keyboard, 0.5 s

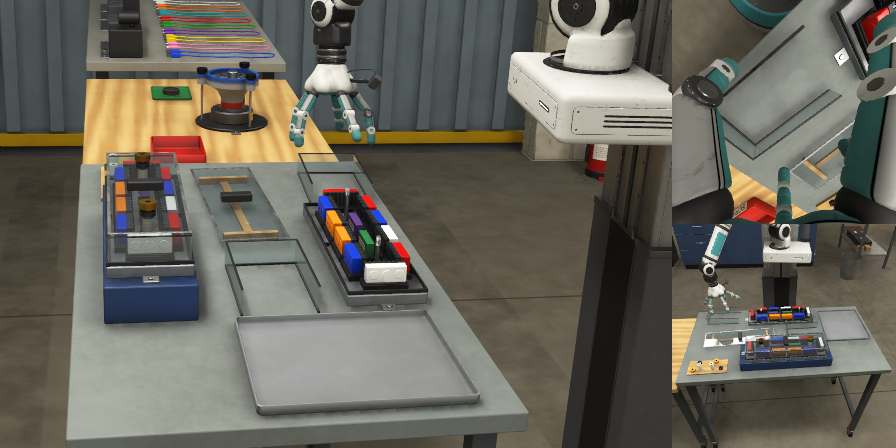R 19 623 2189, 3 99 -17, -99 0 -14, 150, tips 0 -84 147, 113 -37 129, 49 68 147, -49 67 147, -113 -36 129. Base. Camera 1583, 2 35 94, 100 -5 0

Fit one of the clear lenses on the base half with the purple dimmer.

> a1 f13 w35 k1 q1 x1
